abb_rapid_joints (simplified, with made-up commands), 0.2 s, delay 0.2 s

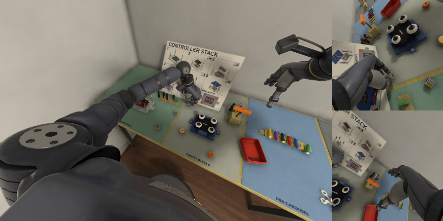R joints 84 42 -58 115 -118 103 -119, 524 -158 1093, 0 0 -100, 100 0 0, 96, tips 15 -12 123, 21 106 124, 4 106 125, -13 107 122, -28 104 102. L joints 55 25 -50 79 73 -83 -44, 571 104 846, -2 16 -99, -12 98 16, 4, tips 15 -32 125, 16 -58 126, 6 -43 74, -10 -40 66, -22 -39 59. Torso joints 659. Head 27 53. Camera 116 33 1361, 53 27 -80, 45 -89 0
T_ROB_R: MoveAbsJ [84.2,41.7,-57.8,115.4,-117.9,103.0,-118.5], v10, fine, tool0;
T_ROB_R: g_MoveTo 96.0;
T_ROB_R: Set_thumb [14.9,-12.0,123.1];
T_ROB_R: Set_index [21.1,105.6,124.2];
T_ROB_R: Set_middle [3.9,106.3,125.3];
T_ROB_R: Set_ring [-12.5,106.7,121.6];
T_ROB_R: Set_little [-28.2,104.3,102.2];
T_ROB_L: MoveAbsJ [54.8,25.1,-49.7,79.0,72.9,-83.4,-43.8], v10, fine, tool0;
T_ROB_L: g_MoveTo 3.7;
T_ROB_L: Set_thumb [15.0,-32.2,124.7];
T_ROB_L: Set_index [16.0,-58.4,126.2];
T_ROB_L: Set_middle [6.2,-43.4,74.0];
T_ROB_L: Set_ring [-9.8,-40.2,66.0];
T_ROB_L: Set_little [-21.6,-39.2,59.2];
Set_torso [658.6];
Set_head [27.0,53.3];

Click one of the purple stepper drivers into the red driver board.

T_ROB_L: MoveAbsJ [55.4,25.6,-49.3,80.2,73.4,-84.6,-42.9], v60, fine, tool0;
T_ROB_L: g_MoveTo 0.0;
T_ROB_L: Set_thumb [16.1,-40.8,122.2];
T_ROB_L: Set_index [17.0,-52.0,123.1];
T_ROB_L: Set_middle [6.3,-43.5,69.5];
T_ROB_L: Set_ring [-9.7,-40.2,61.5];
T_ROB_L: Set_little [-20.6,-39.3,56.2];
